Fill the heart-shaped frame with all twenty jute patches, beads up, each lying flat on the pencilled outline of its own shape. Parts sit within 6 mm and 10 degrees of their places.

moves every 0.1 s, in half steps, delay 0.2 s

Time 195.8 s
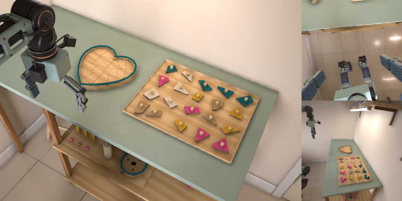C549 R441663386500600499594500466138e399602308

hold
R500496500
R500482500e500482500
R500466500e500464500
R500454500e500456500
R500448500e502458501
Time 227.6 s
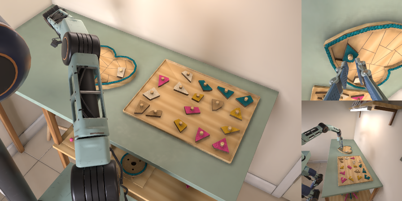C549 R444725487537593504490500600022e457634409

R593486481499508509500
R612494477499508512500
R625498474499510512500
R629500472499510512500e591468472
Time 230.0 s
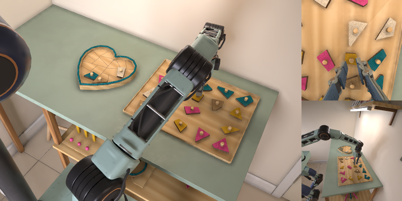C549 R560728463500600500521500598026e529627386

R500512500
R500518500
R500522500
R500522500
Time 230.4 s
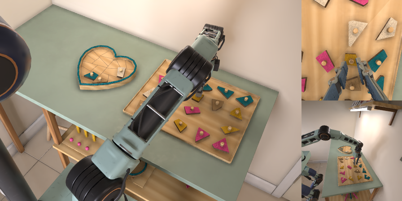C549 R559729463500600500521500598026e529628386

R500520500
R500512500
R500506500
hold
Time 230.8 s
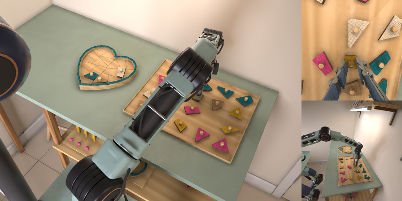C549 R559734463500600500521500598026e529630387

R500502500500500500474
hold
hold
hold
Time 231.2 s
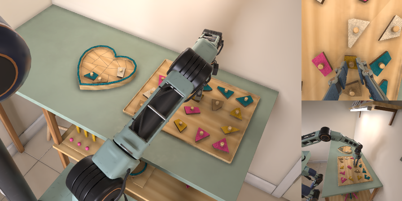C549 R559735463500600500521500598023e529630387

hold
hold
hold
hold
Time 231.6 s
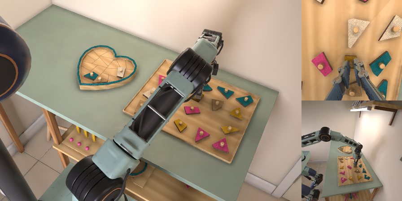C549 R559735463500600500521500598012e529630387

R500490500
R498476499
R492460501500504500500
R479450505500508500500
R457446511500516500500
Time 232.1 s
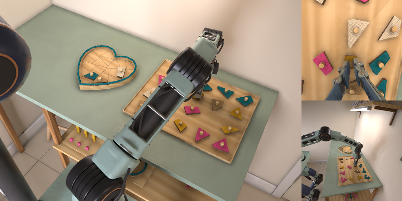C549 R559732463500600500521500598012e529629386

R435450515500526500500
R410462522499536502500
R392476526499544502500
R380490530500548500500e446474520
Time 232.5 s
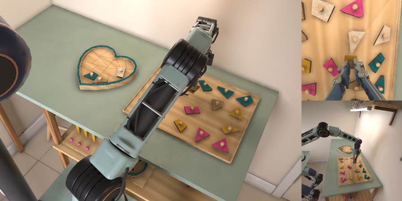C549 R551721465500600501533499594012e524621386

R376498532500548500500
R377500530499548502500
R375500531499550502500
R375500531500550500500
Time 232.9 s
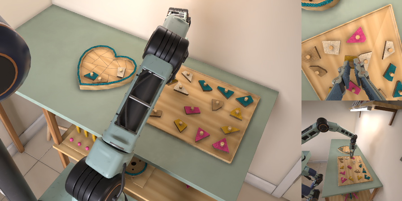C549 R525718472500600500563500577012e511615390

R376500532502550501500
R376498532502550501500
R375498531500550500500
R377500530500550500500
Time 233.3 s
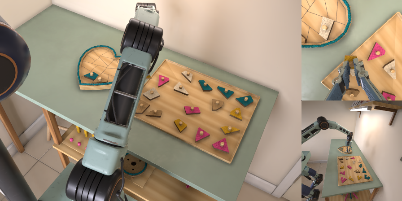C549 R498718478500600500587500549012e497615396

R382502531502548501500
R395504526502542501500
R413508521500534500500
R439516516499524502500
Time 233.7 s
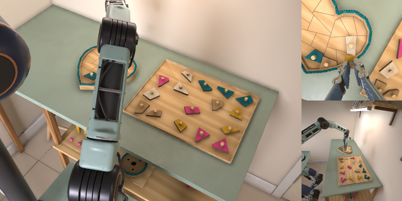C549 R471718485500600499599500513012e481618402

R464524509500514503500
R485522504502508501500
R496514502
R499508502
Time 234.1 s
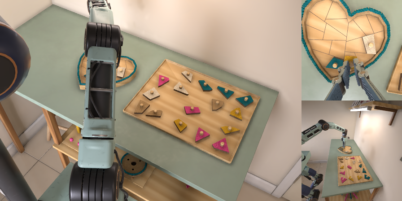C549 R457721488500600499600500494012e473624406

hold
hold
hold
R501504498
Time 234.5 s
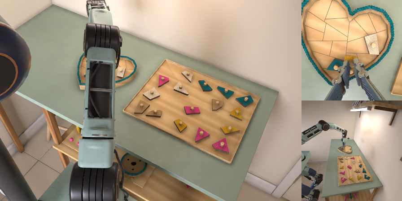C549 R456724488500600499600500492012e472625406

R501508498500498500500
R501514498
R500516500
R500518500
R500518500
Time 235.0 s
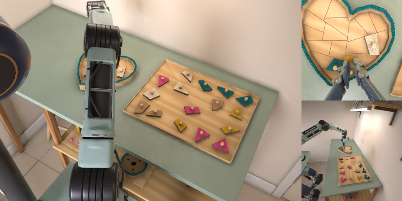C549 R456725488500600499600500493012e472625407

R501516498
R500514500
R500512500
R500508500
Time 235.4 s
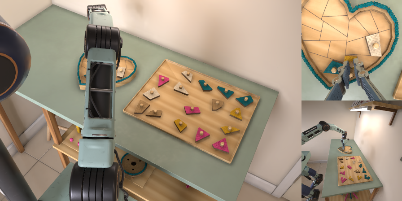C549 R457729488500600499600500493012e472626407

R500504500
hold
hold
R500502500500500500510
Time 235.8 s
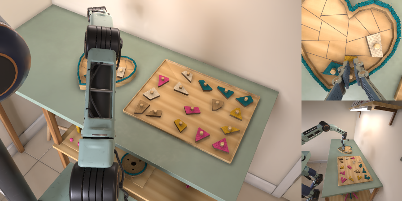C549 R456731488500600499600500493012e472627408

R500502500500500500509
hold
hold
R500494500
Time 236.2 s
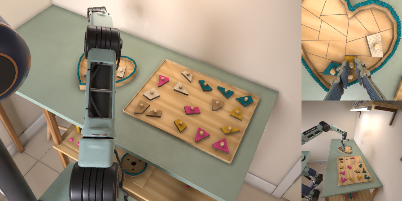C549 R456731488500600499600500493022e472627408

R500486500
R503474500
R507464500
R522460496500502500505
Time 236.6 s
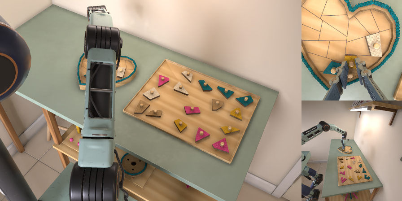C549 R457729488500600499600500493022e472627407

R540462492501506498500
R565470488503510500500
R589482483504514501500
R611494479506518499500
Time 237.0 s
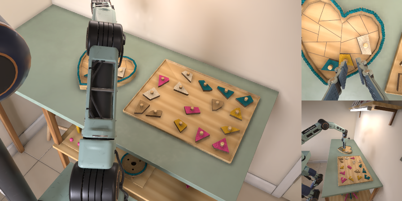C549 R463721487501600500600499490027e474622405

R620498478506518499500
R625498477506518499500
R628498476506518499500
R624500476507518497500
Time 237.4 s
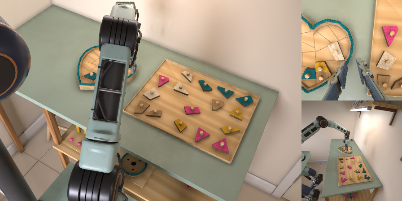C549 R487719483501600505597500478027e484614399

R622500477505520496500
R625500477505520496500
R627500478505518496500
R625498477507518497500e553504481
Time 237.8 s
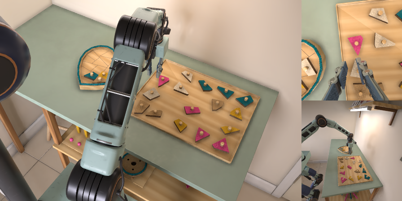C549 R514719477504600509593500464027e495610393

R625498477507520497500e553508481
R625500477505520496500e548512485
R624500478505518496500
R625500477506518495500
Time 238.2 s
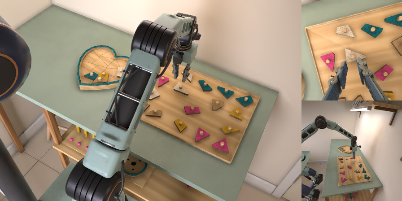C549 R542719472507599513587500451027e506611389

R625498477506520495500
R624498478506520495500
R627500478505518494500
R625500477505518494500
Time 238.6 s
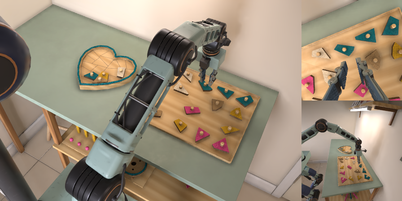C549 R569719468512598515579500439027e516616387

R621500479506518495500
R610504481505516496500
R596514483504514495500
R573526488504512495500
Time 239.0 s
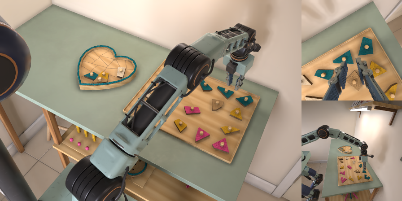C549 R596719462517597517570500429027e527626386

R546532494502508497500
R527530497502504497500
R510524500
R502514501
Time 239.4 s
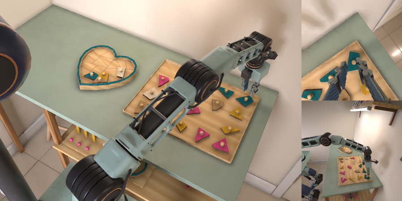C549 R610725460520597517564500423027e535639386

R499506502
hold
hold
hold
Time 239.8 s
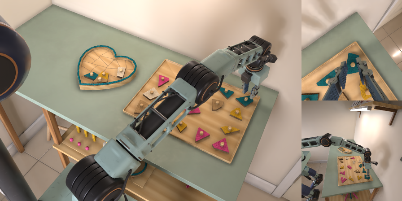C549 R611728460521596517564500423027e535640386

R500504500
R500510500
R500518500
R500524500
R501524498
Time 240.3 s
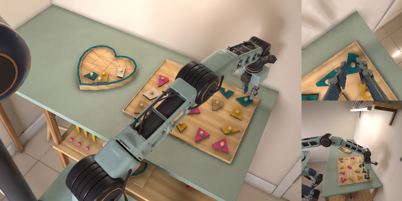C549 R611729460521596517564500423027e535641387

R501520498
R500514500
R499508502
hold
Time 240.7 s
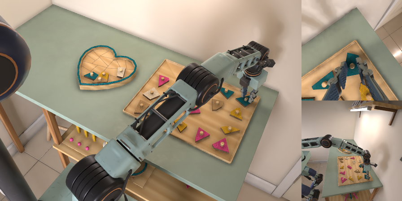C549 R611734460521596517564500423027e536643387

hold
R501500498500500500473
hold
R500500500
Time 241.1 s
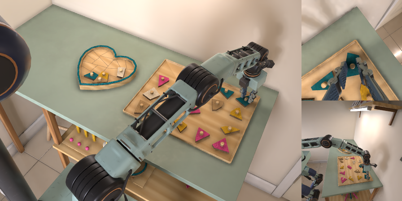C549 R611734460521596517564500423027e536643387

hold
hold
hold
hold
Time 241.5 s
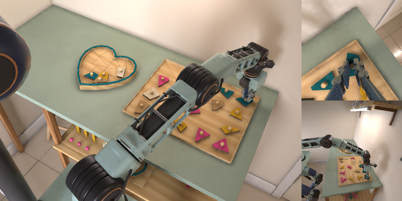C549 R611734460521596517564500423013e536643387

hold
R500488500
R497476500
R490460500500496500500
R479452505500490500500
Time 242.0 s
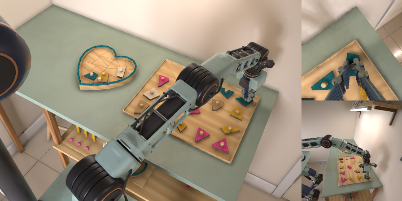C549 R611733460521596517564500423012e536643387

R457444511500480500500
R432448515497468500500
R409462521497456500500
R390478527499448502500
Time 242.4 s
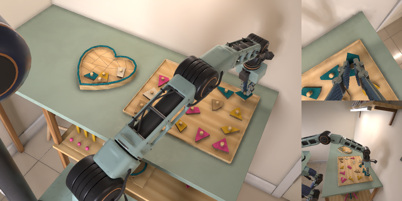C549 R606723461519596520570500429012e533633385

R379492531499442502500
R373498532499438502500
R373502532499438502500
R372500531499438502500
